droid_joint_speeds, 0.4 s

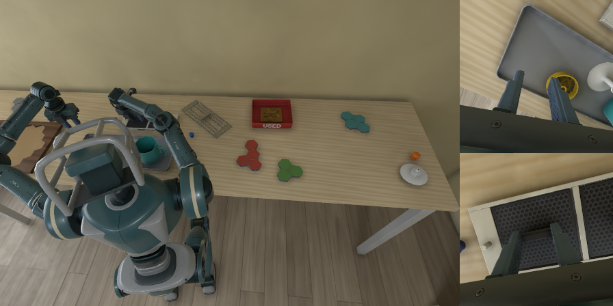R joints 101 -16 -104 35 -84 82 -115, 602 76 35, 27 -6 -96, -25 -97 -1, 39. L joints 122 52 -101 90 109 -104 39, 467 295 164, 3 0 -100, 0 -100 0, 34. Torso joints 266. Base. Camera -361 -311 954, 58 -5 -81, -15 -99 -5

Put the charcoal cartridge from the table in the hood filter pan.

[0.08, 0.03, 0.04, 0.05, 0.03, 0.05, 0.02, 0.48, 0.01, 0.01, 0.01, 0.03, 0.00, -0.01, 0.02, 0.69, 0.000, 0.000, 0.000, 0.000]
